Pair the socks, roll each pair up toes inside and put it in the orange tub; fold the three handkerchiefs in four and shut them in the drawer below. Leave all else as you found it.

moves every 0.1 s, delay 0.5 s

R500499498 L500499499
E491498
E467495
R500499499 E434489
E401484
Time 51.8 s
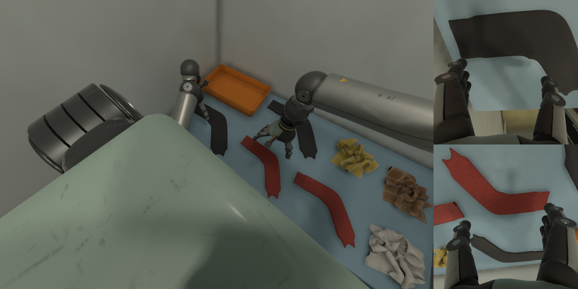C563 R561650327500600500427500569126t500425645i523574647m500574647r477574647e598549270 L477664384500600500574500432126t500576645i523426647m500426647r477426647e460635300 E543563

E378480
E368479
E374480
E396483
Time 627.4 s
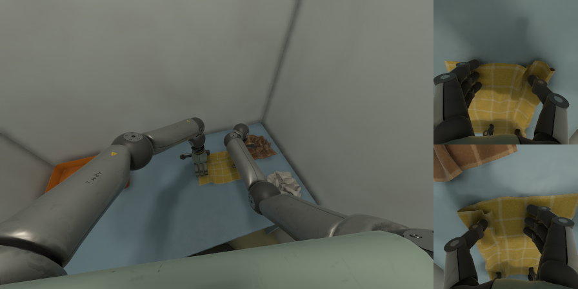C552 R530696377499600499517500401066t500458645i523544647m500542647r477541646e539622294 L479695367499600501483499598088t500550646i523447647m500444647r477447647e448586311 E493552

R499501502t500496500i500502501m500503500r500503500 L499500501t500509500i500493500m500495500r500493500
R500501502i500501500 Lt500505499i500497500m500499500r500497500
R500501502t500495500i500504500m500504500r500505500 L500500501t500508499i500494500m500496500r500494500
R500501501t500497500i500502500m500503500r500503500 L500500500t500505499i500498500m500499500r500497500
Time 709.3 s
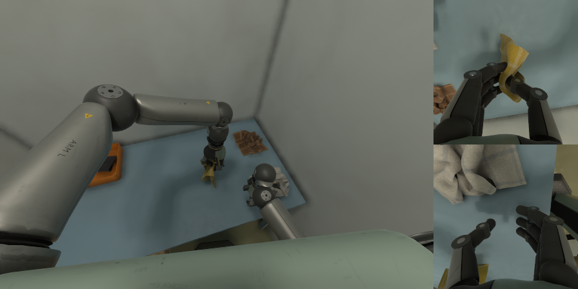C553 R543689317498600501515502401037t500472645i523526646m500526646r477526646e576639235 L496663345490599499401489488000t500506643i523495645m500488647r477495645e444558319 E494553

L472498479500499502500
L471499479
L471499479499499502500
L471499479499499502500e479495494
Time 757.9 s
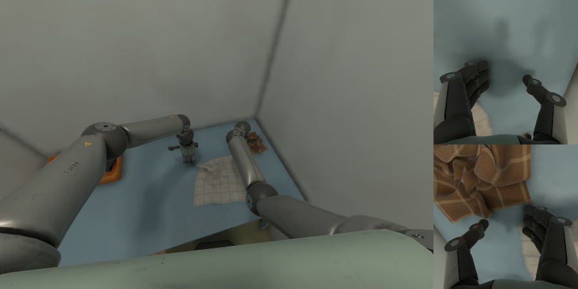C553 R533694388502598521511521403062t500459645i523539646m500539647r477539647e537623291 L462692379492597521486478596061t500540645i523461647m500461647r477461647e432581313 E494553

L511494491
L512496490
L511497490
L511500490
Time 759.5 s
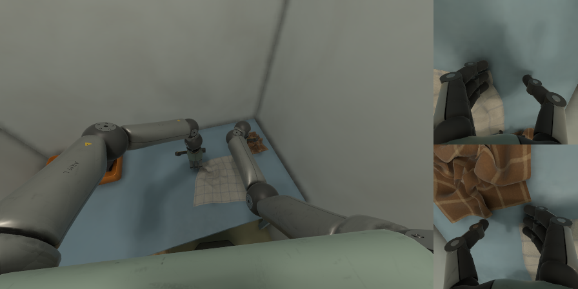C553 R533694388502598521511521403062t500459645i523539646m500539647r477539646e537623291 L472692371492597521486478596061t500540645i523461647m500461647r477461647e432581313 E494553

hold
L501501499501500501500
hold
L500501499
Rr500503500
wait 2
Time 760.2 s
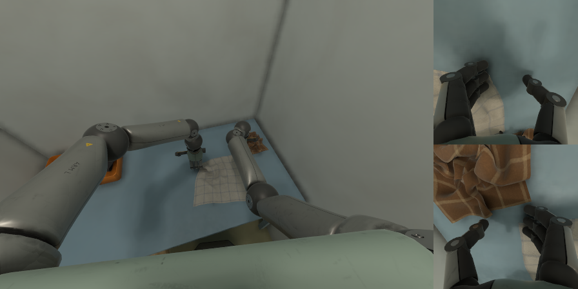C553 R533694388502598521511521403062t500459645i523539646m500539647r477539647e537623291 L472693371492597521486478596061t500540645i523461647m500461647r477461646e432582313 E494553

L499501500r500499501
L498501502
L497501504
L496500505
L495500505
L495500505
L495500506
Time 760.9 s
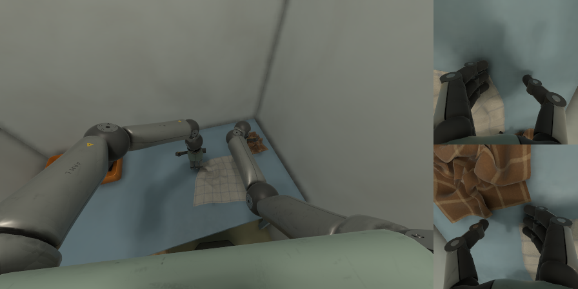C553 R533694388502598521511521403062t500459645i523539646m500539647r477539647e537623291 L472693371491597521486478596061t500540645i523461647m500461647r477461646e433582313 E494553

L496500506
L496500505
L496500505
L496500505r500501500
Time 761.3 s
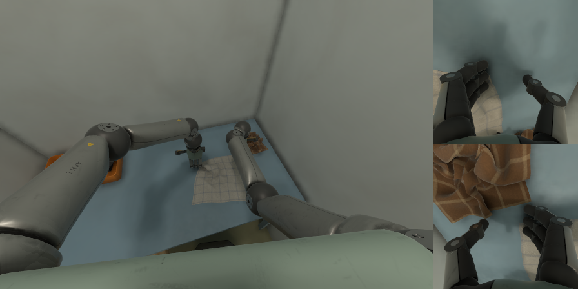C553 R533694388502598521511521403062t500459645i523539646m500539647r477539647e537623291 L471693373492597521486478596061t500540645i523461647m500461647r477460647e433582313 E494553

L496499505
L496500505
L496500506
L497499505
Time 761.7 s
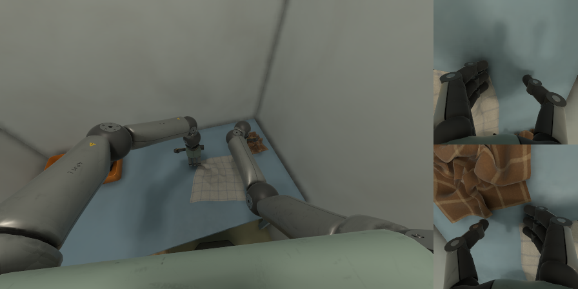C553 R533694388502598521511521403062t500459645i523539646m500539647r477539647e537623291 L469692376491597521486478596061t500540645i523461647m500461647r477460647e434582313 E494553

L497499504
L497500504
hold
L499500500
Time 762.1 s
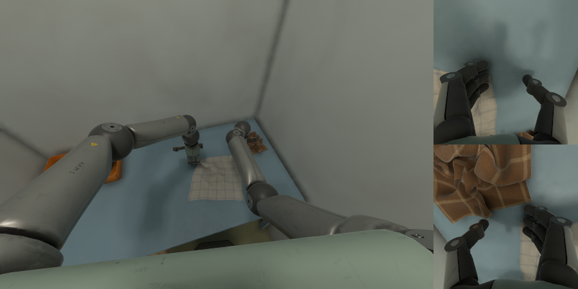C553 R533694388502598521511521403062t500459645i523539646m500539647r477539647e537623291 L468692378491597522486477596061t500540645i523461647m500461647r477461647e435582313 E494553

hold
L499500499
hold
hold
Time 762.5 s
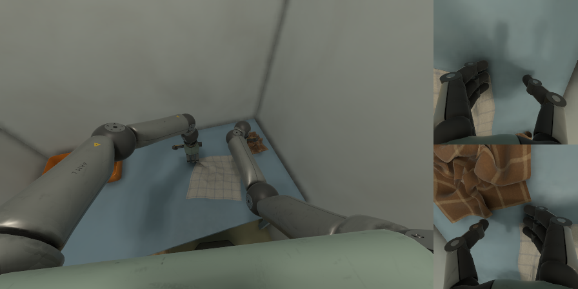C553 R533694388502598521511521403062t500459645i523539646m500539647r477539647e537623291 L467692381491597522486477596061t500540645i523461647m500461647r477461647e437582313 E494553

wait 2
R501494499 L499494499
R501489499 L499489499
R500486500r500499500 L500486499
R500486498 L500486498500501500500
